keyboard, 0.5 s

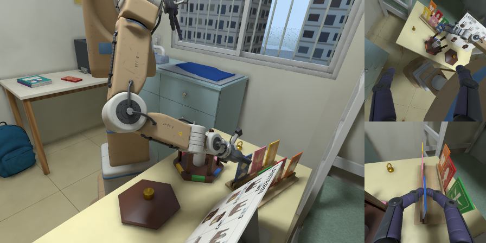R 273 464 637, 72 53 44, 54 -3 -84, 0, tips 0 -9 145, 0 6 146. L -18 76 1057, 30 87 -39, -24 -33 -91, 126, tips 0 75 146, 0 -74 147. Base. Camera 597, 3 45 89, 100 -7 0

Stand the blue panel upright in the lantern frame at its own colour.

R> r40 thumb 0 12 -8 index 0 -16 -14
